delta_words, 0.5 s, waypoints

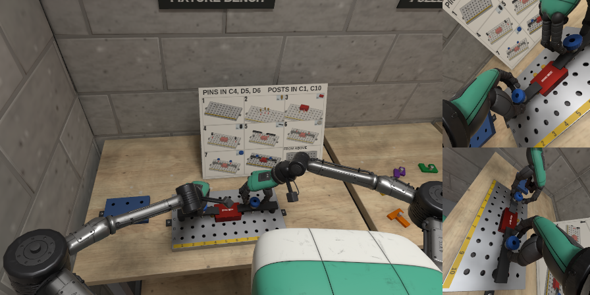R 147 789 529, 1 100 2, -99 1 13, 40, tips 15 20 124, 24 74 125, 6 74 125, -10 40 66, -22 40 58. L -32 790 504, 0 100 0, -12 0 -99, 40, tips 15 -19 125, 24 -74 125, 6 -74 125, -10 -40 66, -21 -39 59. Base. Camera 888, 3 71 70, 100 -4 0

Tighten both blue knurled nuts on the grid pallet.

R left 1 down 3 near 2 tipnear 1 ccw 57 tipright 1 close 1t500500500i500500500m500500500r500500499l500499501 L left 1 away 1 ccw 57t500501500i500500500m500500500r500500499l500500500 B500500500
